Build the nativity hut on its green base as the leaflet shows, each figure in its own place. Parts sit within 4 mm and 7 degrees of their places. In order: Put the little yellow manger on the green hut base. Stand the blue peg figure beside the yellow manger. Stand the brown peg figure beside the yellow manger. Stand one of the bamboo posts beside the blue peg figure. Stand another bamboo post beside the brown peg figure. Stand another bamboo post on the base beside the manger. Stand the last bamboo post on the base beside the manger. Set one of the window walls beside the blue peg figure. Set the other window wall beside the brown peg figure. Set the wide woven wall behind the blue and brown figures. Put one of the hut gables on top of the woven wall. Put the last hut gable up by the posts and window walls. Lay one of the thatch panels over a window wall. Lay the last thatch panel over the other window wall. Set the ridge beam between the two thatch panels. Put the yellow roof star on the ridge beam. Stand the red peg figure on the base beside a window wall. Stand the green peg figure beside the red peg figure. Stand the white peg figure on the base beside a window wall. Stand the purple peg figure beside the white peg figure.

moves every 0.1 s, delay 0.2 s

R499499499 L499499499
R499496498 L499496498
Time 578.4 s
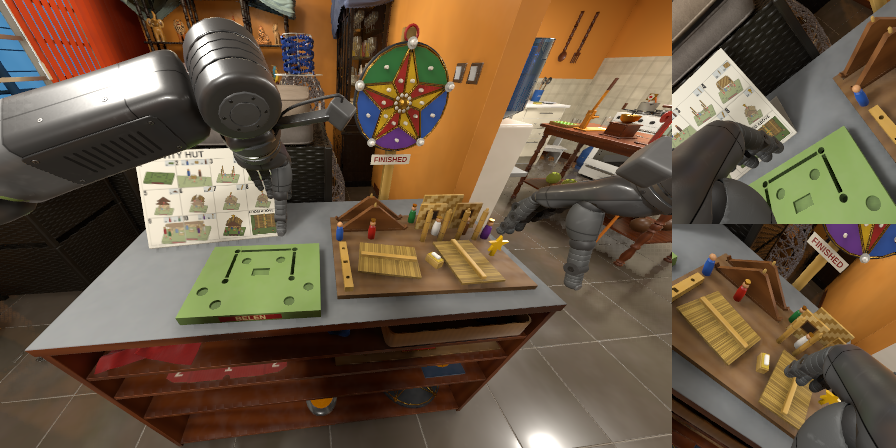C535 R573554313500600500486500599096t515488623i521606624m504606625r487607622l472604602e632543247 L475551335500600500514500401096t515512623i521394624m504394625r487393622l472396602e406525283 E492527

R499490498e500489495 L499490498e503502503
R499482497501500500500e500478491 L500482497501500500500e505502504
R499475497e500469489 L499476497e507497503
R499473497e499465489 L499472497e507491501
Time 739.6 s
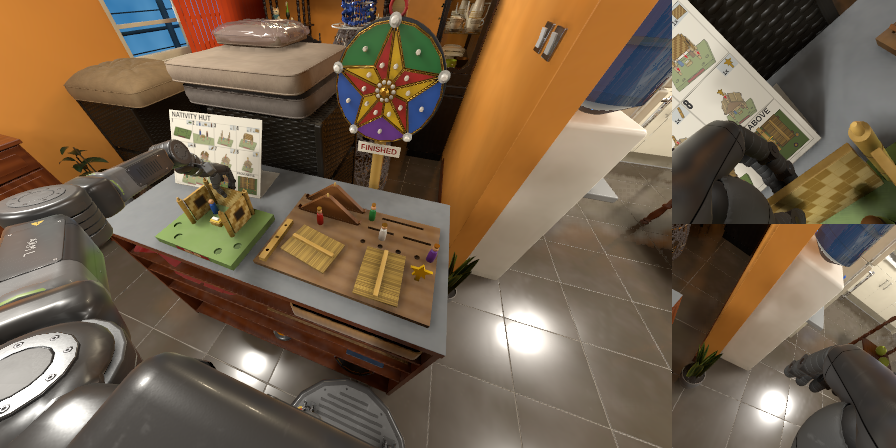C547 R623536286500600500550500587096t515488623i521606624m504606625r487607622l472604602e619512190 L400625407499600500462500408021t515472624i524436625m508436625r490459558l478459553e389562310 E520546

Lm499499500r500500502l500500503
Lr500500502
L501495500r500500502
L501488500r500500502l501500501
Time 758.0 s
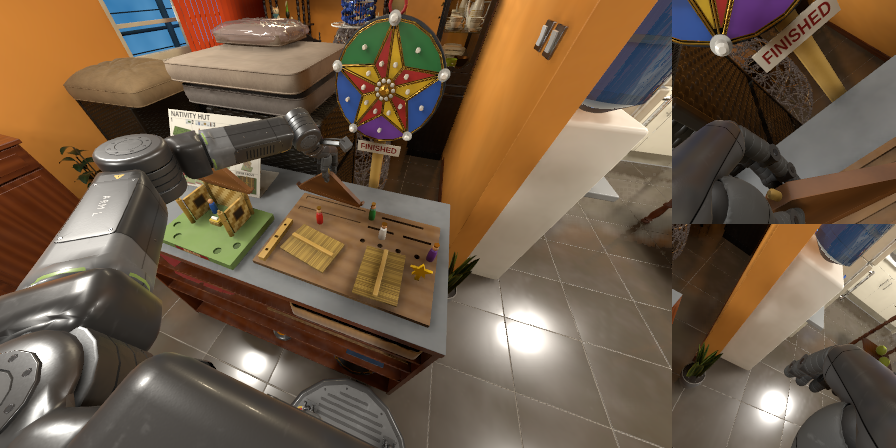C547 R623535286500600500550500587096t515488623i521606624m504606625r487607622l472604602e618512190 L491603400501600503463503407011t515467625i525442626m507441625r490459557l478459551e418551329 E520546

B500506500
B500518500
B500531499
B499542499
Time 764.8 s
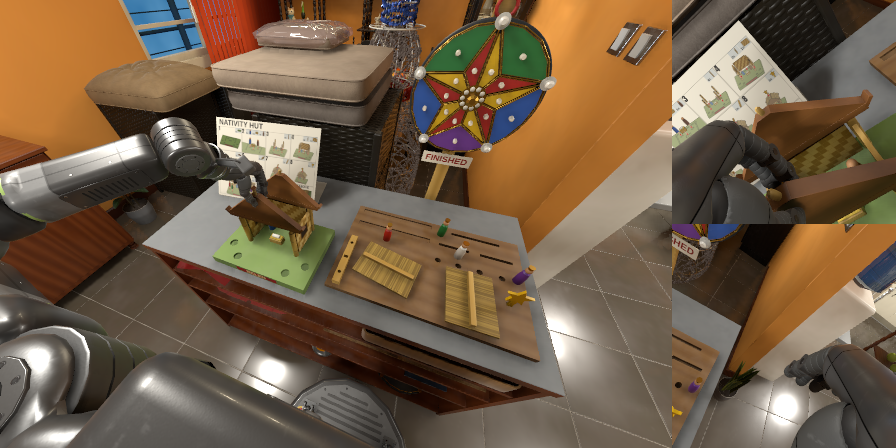C547 R623535286500600500550500587096t515488623i521606624m504606625r487607622l472604602e619512190 L446593360501600502467502406011t516467625i524442626m506441625r490457556l478458551e374551290 E520546

L500502500
L500502501
L500503501
L500503500
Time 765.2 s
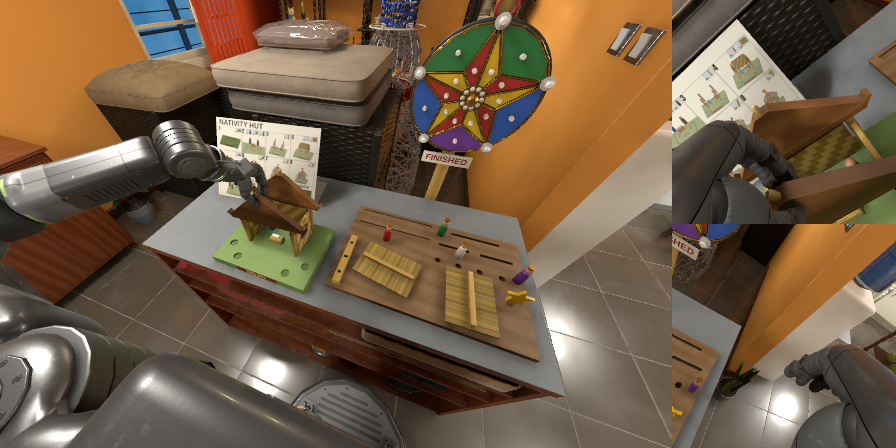C547 R623535286500600500550500587096t515488623i521606624m504606625r487607622l472604602e619512190 L446594360501600502467502406011t516467625i524442626m506441625r490457556l478458551e374551290 E520546

L500499500
hold
hold
hold
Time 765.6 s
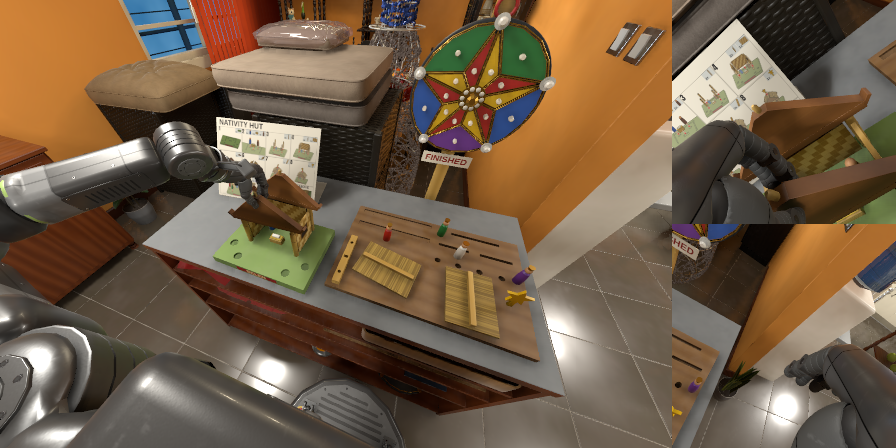C547 R623535286500600500550500587096t515488623i521606624m504606625r487607622l472604602e619512190 L446594360501600502467502406011t516467625i524442626m506441625r490457556l478458551e373551290 E520546

hold
hold
L500497500
L500495500
L500494501
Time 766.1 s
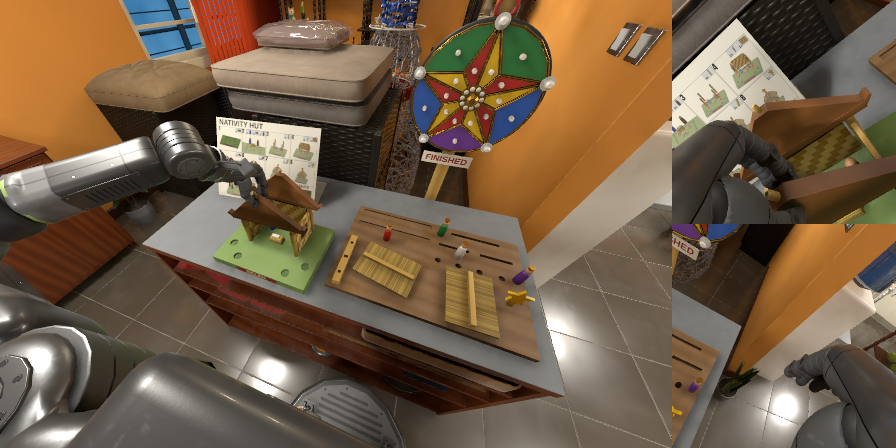C547 R623535286500600500550500587096t515488623i521606624m504606625r487607622l472604602e619512190 L446594360501600501467502406011t516467625i524442626m506441625r490457556l478458551e374551290 E520546

L501494501
hold
hold
L500499500
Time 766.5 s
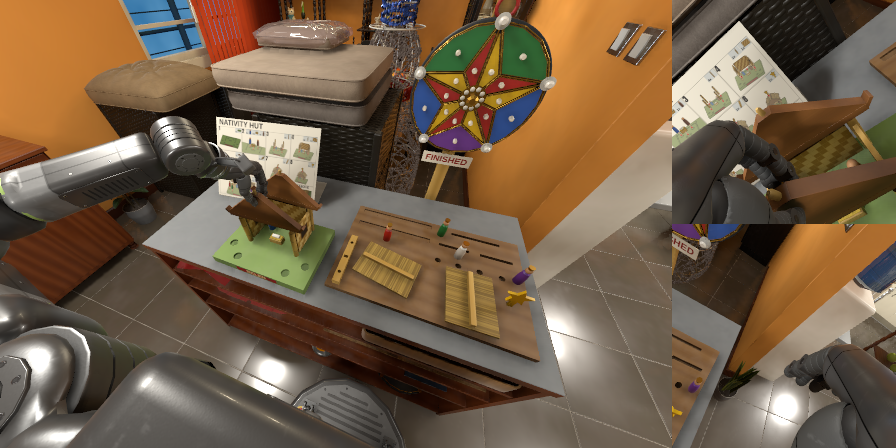C547 R623535286500600500550500587096t515488623i521606624m504606625r487607622l472604602e619512190 L446592360501600502467502406011t516467625i524442626m506441625r490457556l478458551e374551290 E520546

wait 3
L500498501
L500498500
L500498500500501502500
L500500499500502502500
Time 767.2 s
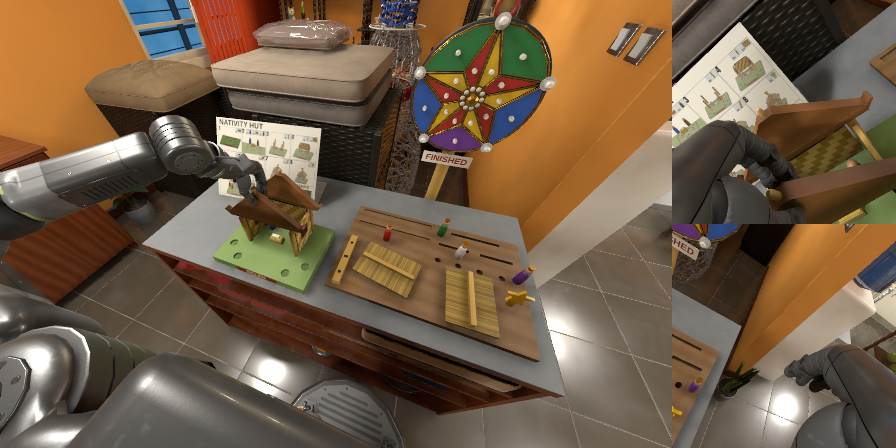C547 R623535286500600500550500587096t515488623i521606624m504606625r487607622l472604602e619512190 L446592360501600502467502406011t516467625i524442626m506441625r490457556l478458551e374550290 E520546

L501501500
L500502500
hold
L500501501
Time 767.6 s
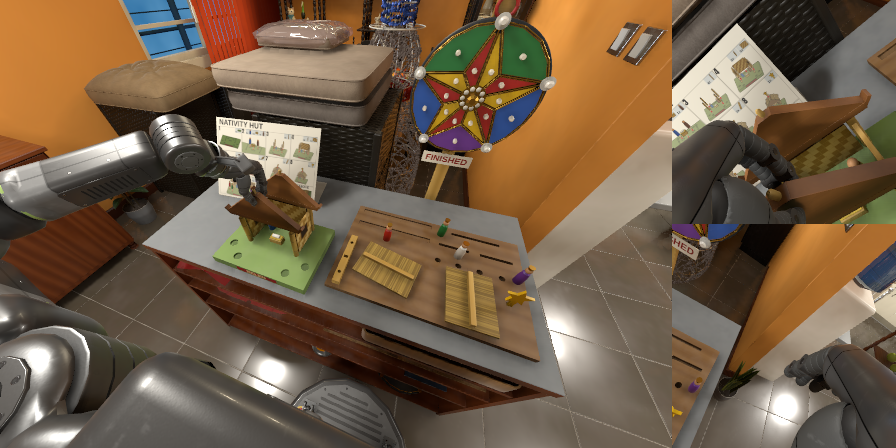C547 R623535286500600500550500587096t515488623i521606624m504606625r487607622l472604602e619512190 L446592360499600502465501406011t516467625i524442626m506441625r490457556l478458551e374551291 E520546

L501502501
L501502500
L500502500
L500502500
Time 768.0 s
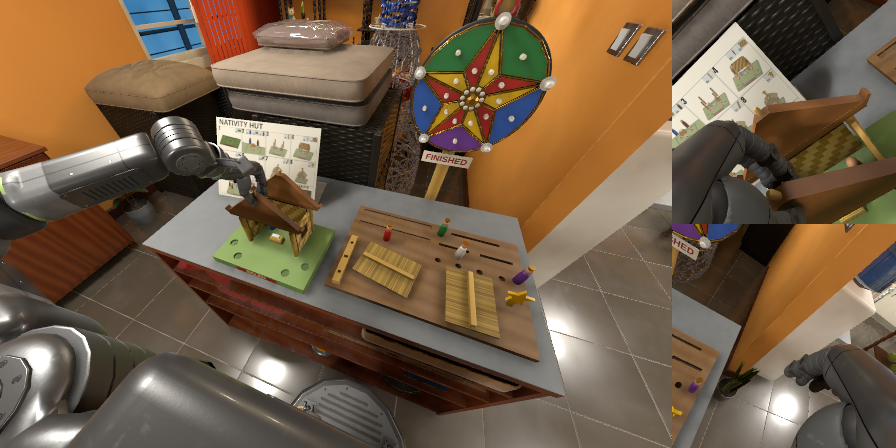C547 R623535286500600500550500587096t515488623i521606624m504606625r487607622l472604602e619512190 L446593360499600502466501406011t516467625i524442626m506441625r490457556l478458551e374551291 E520546

L500502500
L500502500
L500502501
L501503501
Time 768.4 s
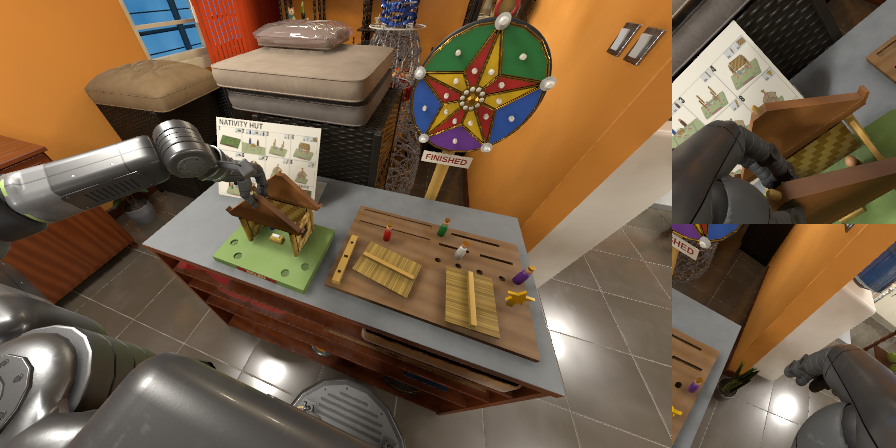C547 R623535286500600500550500587096t515488623i521606624m504606625r487607622l472604602e619512190 L446594360499600502465501406011t516467625i524442626m506441625r490457556l478458551e374551290 E520546

Lt503480493i498512496
L500501500
L500500500
hold
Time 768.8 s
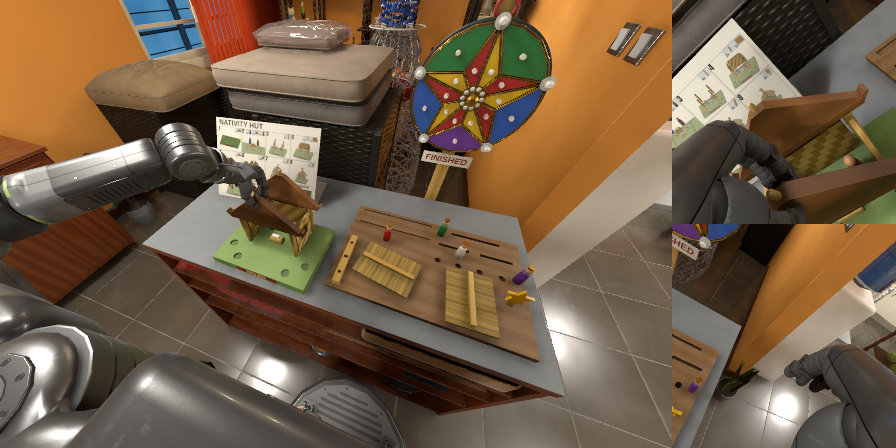C547 R623535286500600500550500587096t515488623i521606624m504606625r487607622l472604602e619512190 L446595360499600502466501406011t516467625i525442626m506441625r490457556l478458551e374551290 E520546

hold
Lt501490497i498506498m500504498
Lt500499500i499500500m500501500
Lt500501500i500499500m500499500
Lt500501500i501498500m500498500
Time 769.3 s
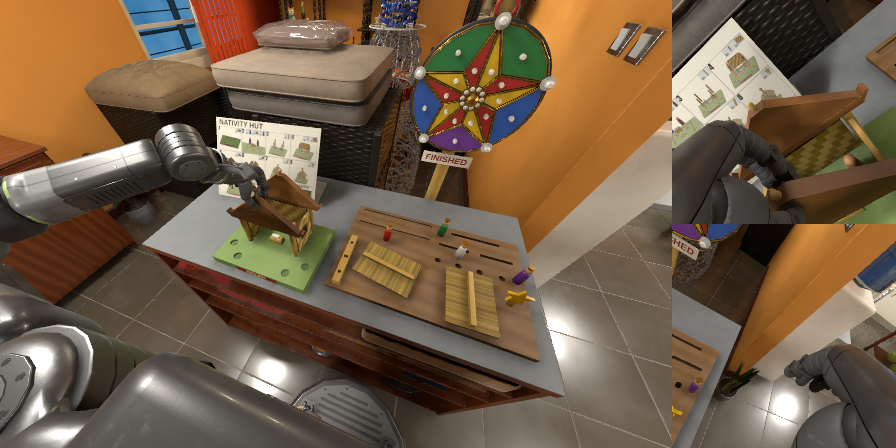C547 R623535286500600500550500587096t515488623i521606624m504606625r487607622l472604602e619512190 L446596360499600502466501406012t515468625i524441626m506440625r490457556l478458551e374551290 E520546

Lt500501500i500498500m500498500
Lt500502500i500497500m500497500
Lt500507499i500491499m500492499r500500503l500501503
Li500492499r500501504
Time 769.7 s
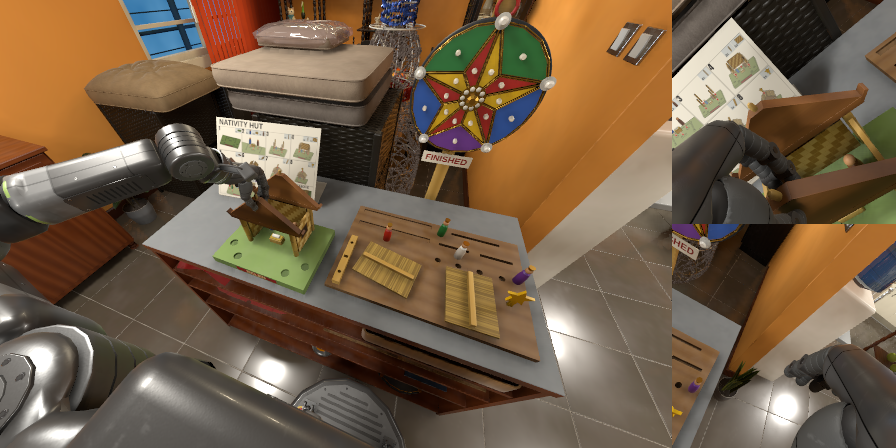C547 R623535286500600500550500587096t515488623i521606624m504606625r487607622l472604602e619512190 L446595360499600502465501406016t515470625i525439626m506438626r490457556l478458551e374551290 E520546

Lm500495500r500502507l501502506
Lt500501500i499498500l500501504
L500496501i499500500r499500503l500500503
L500487500r500500502l500500502
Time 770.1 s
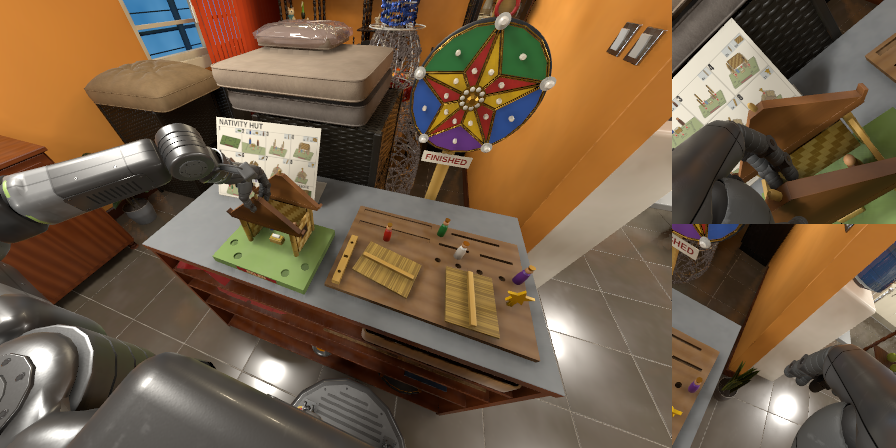C547 R623535286500600500550500587096t515488623i521606624m504606625r487607622l472604602e619512190 L446595360499600502465501406030t515476624i525431625m506431625r490459562l478460556e374551290 E520546

L506477499r500500502
L516470497500501500500
L529481495500502500500r500501501l501500501
L542502492500503500500
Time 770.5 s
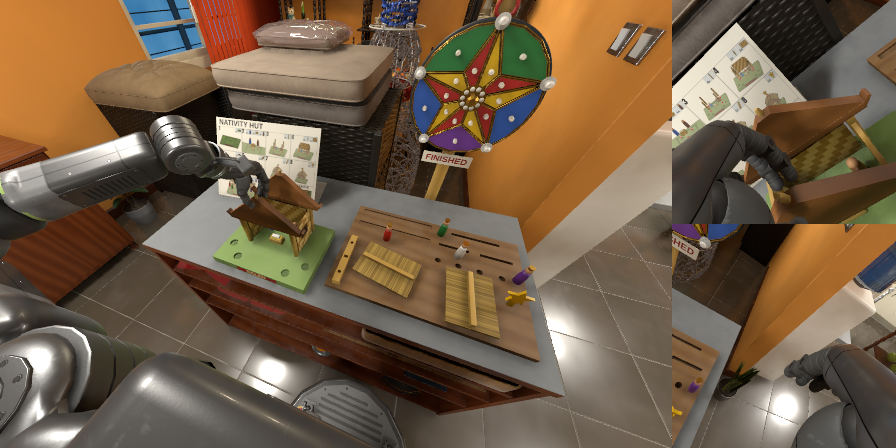C547 R623535286500600500550500587096t515488623i521606624m504606625r487607622l472604602e619512190 L447589360499600502465502406030t515476624i524431625m506430625r490459565l478460558e375550293 E520546

L550519490499504500500r500500501
L553525489499504500500e528499536
L553525490500504500500l500501501
L552525490500504500500
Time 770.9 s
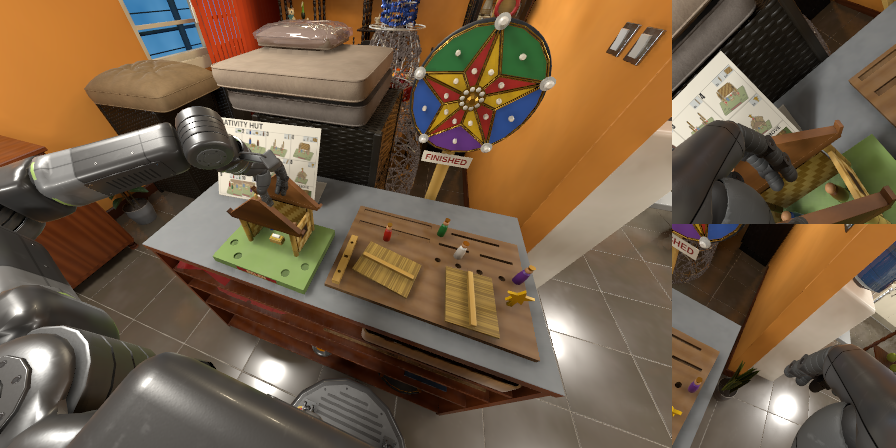C547 R623535286500600500550500587096t515488623i521606624m504606625r487607622l472604602e619512190 L465591356499600501461501408030t515476624i524431625m506430625r490460566l479460559e384549305 E520546

L551525489500504500500
L552525488500504500500
L552525488500504499500e544509530
L552525489500504499500
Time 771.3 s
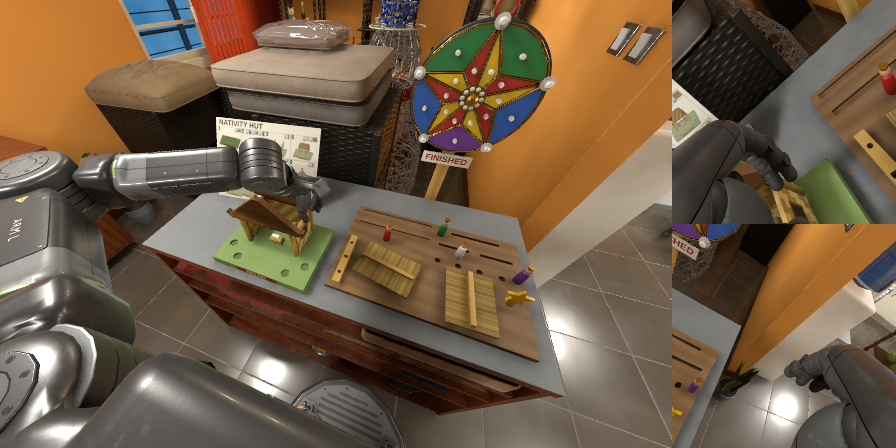C547 R623535286500600500550500587096t515488623i521606624m504606625r487607622l472604602e619512190 L486601352499600501456501410030t515476624i524431625m506430625r490460566l479461560e399552319 E520546

L551525489500504500500
L552525489500504500500
L551524489500503499500e551515516
L551524489500503499500e552515512
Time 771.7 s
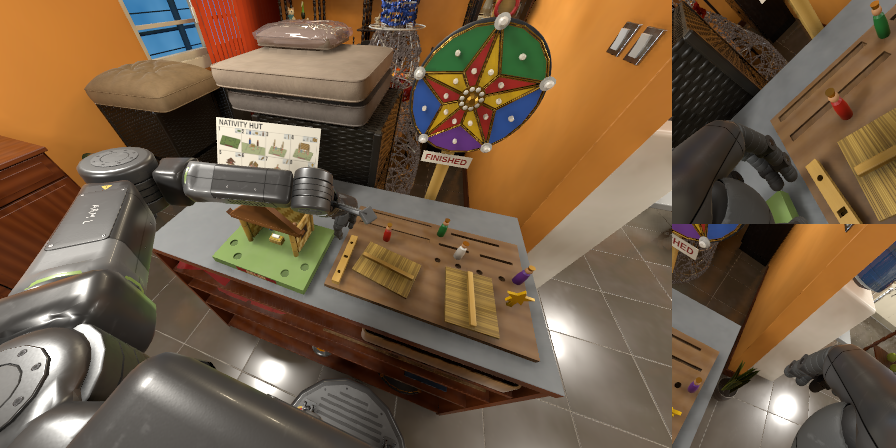C547 R623535286500600500550500587096t515488623i521606624m504606625r487607622l472604602e618512190 L507612347499600501451500413030t515476624i524431625m506430625r490460566l479461560e419558330 E520546

L549525489500504500500e549516508
L545527490500504500500e546518504
L532527493e534518500
L515524497500501499500e517515498
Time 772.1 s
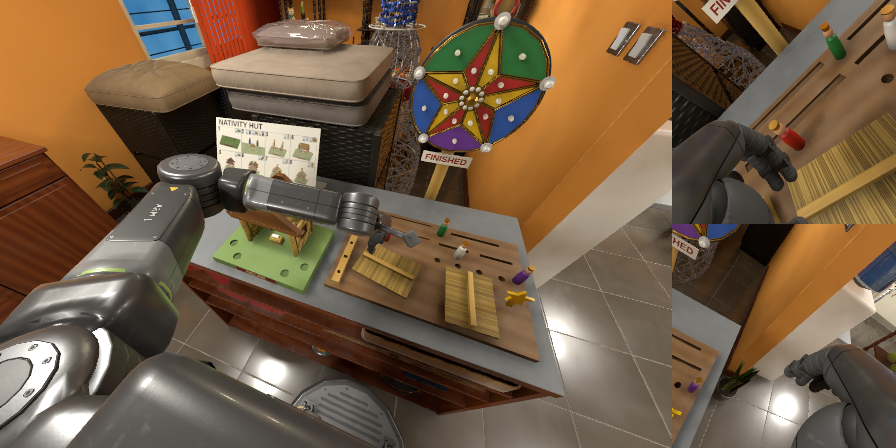C547 R623536286500600500550500587096t515488623i521606624m504606625r487607622l472604602e618512190 L528623342499600500447500415030t515476624i524431625m506430625r490460566l479461560e439564333 E520546

L502516499
L497508500
hold
hold
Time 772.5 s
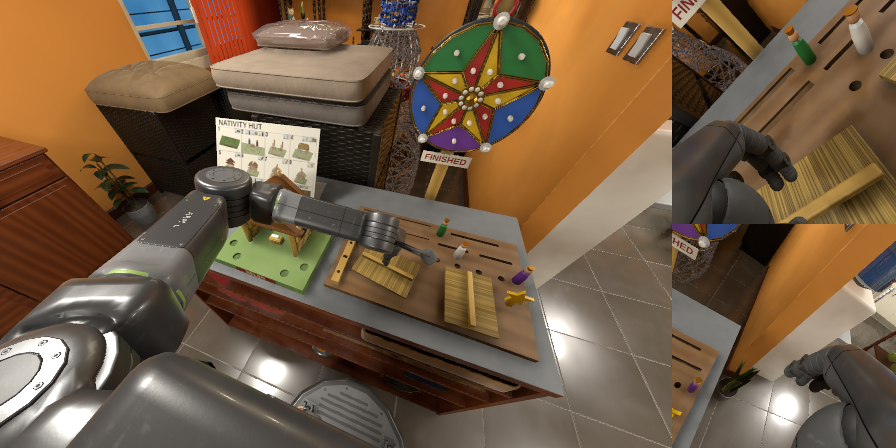C547 R623536286500600500550500587096t515488623i521606624m504606625r487607622l472604602e618512190 L534632341499600500445500416030t515476624i524431625m506430625r490460566l479461560e443569333 E520546

hold
hold
hold
L498499499
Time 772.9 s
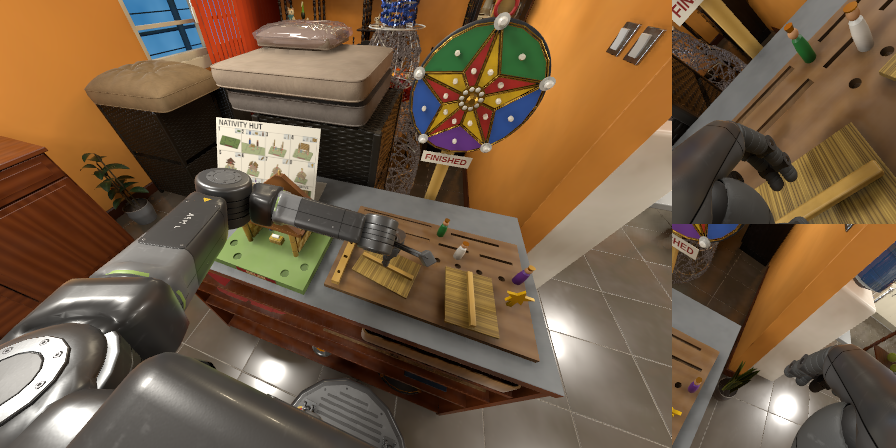C547 R623536286500600500550500587096t515488623i521606624m504606625r487607622l472604602e618512190 L534632341500600500445500416030t515476624i524431625m506430625r490460566l479461560e443569333 E520546

hold
hold
hold
L498507499
L498515498499500500500
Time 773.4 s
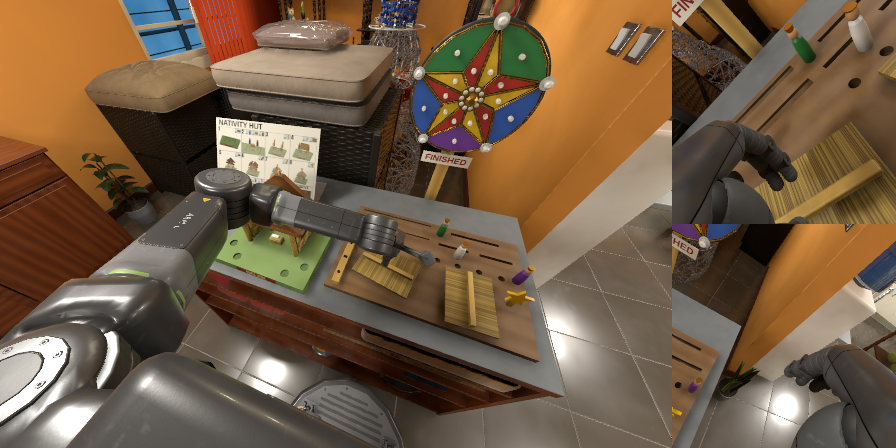C547 R623536286500600500550500587096t515488623i521606624m504606625r487607622l472604602e618512190 L534632341500600500445500416030t515476624i524431625m506430625r490460566l479461560e443569333 E520546

L498520499
L499517500
L499511500
L499504500
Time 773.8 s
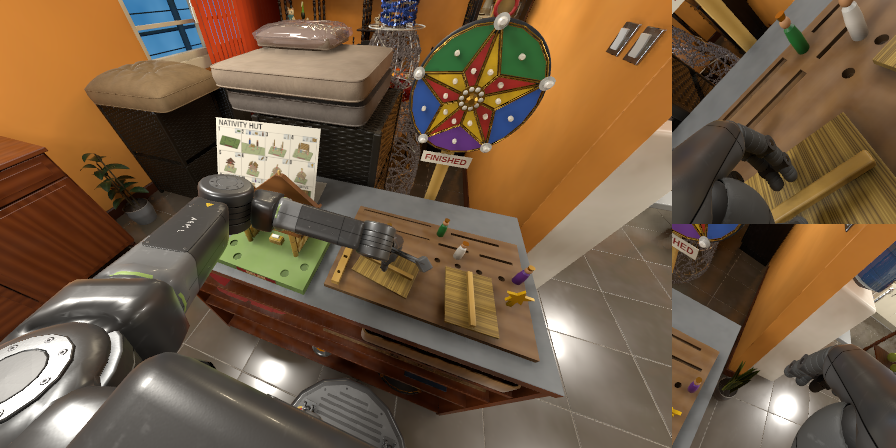C547 R623536286500600500550500587096t515488623i521606624m504606625r487607622l472604602e618512190 L534639341499600499445499416030t515476624i524431625m506430625r490460566l479461560e443573332 E520546

hold
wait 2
Lt500498500i500503500m500503500
Lt500495500i500505500m500505500
Li500505500m500505500
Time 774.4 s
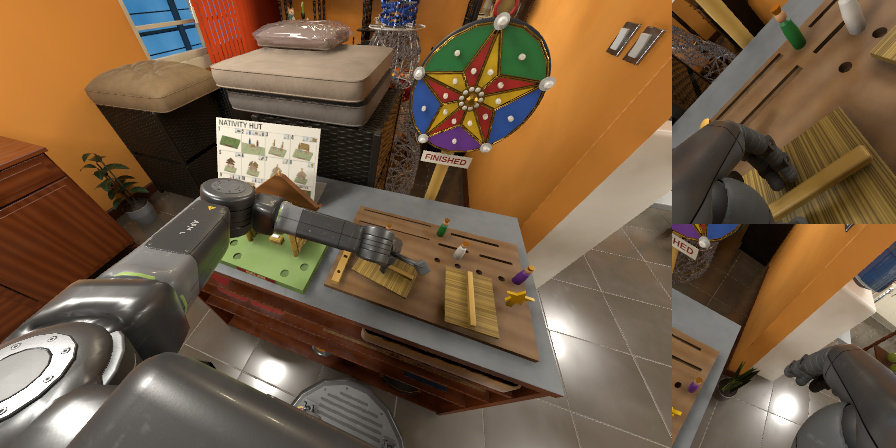C547 R623536286500600500550500587096t515488623i521606624m504606625r487607622l472604602e618512190 L534640341500600500445499416029t515475624i524431625m506431625r490460566l479461560e443574332 E520546

Lt500496500i500506500m500505500
Lt500496500i500506500m500505500
Li500506500m500505500
Lt500496500i500506500m500505500
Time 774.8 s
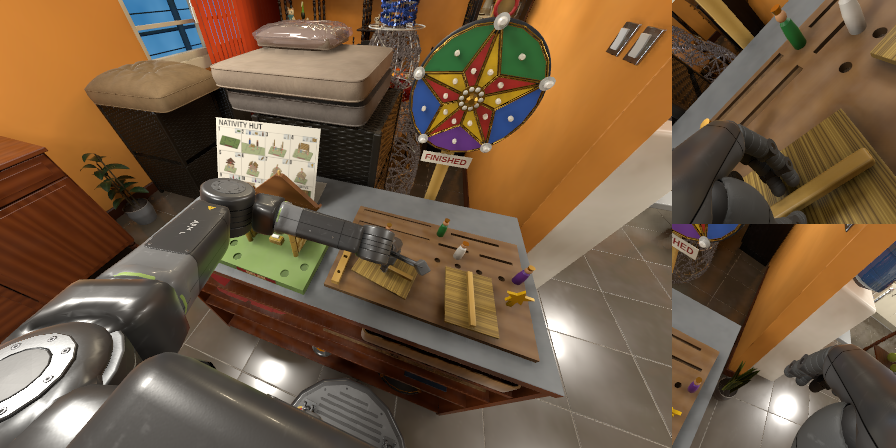C547 R623536286500600500550500587096t515488623i521606624m504606625r487607622l472604602e618512190 L534640341500600500445499416017t515470624i524438626m506438625r490460566l479461560e443574332 E520546

Lt500501500i500506500m500505500
Li500507500m500505500
Lt500494499i499503499m500502499l500500499
Lt501485496i499504497m500503497r500500497l500499498
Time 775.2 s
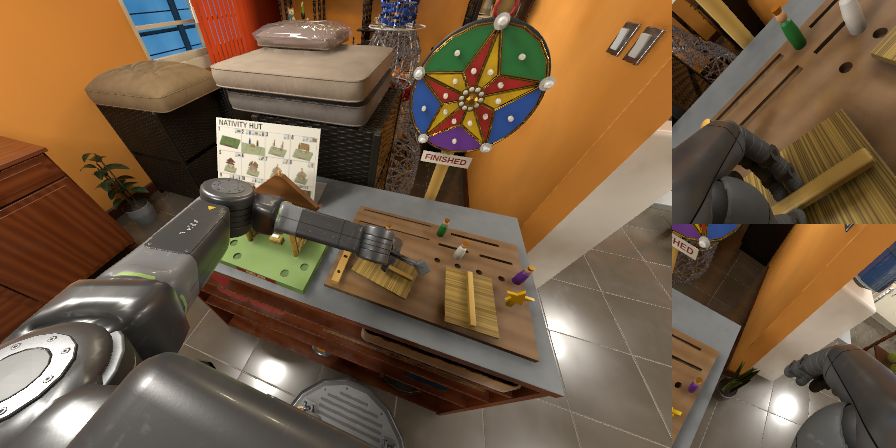C547 R623536286500600500550500587096t515488623i521606624m504606625r487607622l472604602e618512190 L534640341500600500445500416012t515470625i524444626m506443626r490460566l479461560e443574332 E520546

Lt502477493i498507496m499506496l501500497
L499499500t502478492i498509496m499508496r500500497l501499497
L499492500i498511496m499509496r500500497
L500481500t502480493r500500497l501500498
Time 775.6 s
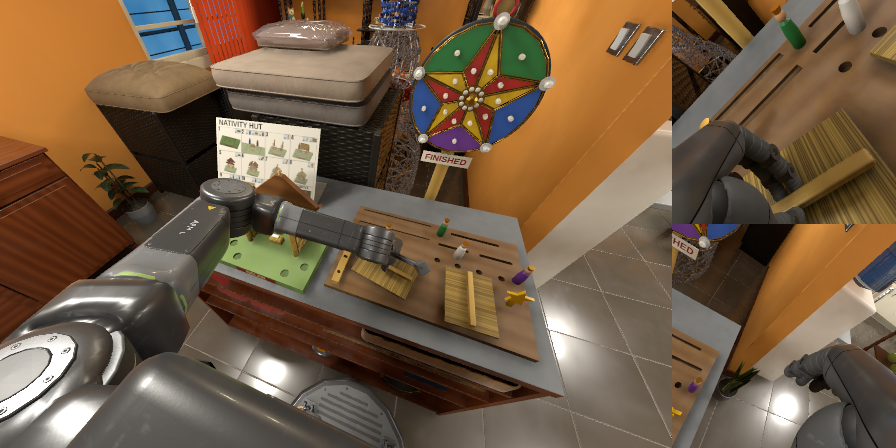C547 R623536286500600500550500587096t515488623i521606624m504606625r487607622l472604602e618512190 L534640341500600500445499416009t515467624i524443625m506443625r490460563l479461557e443574332 E520546

L500465500r500500497l500500498e499479505
L500452500r500500497l500500498e499472506
L499444500e498468506
L498442500r500499497l500499498e499470504
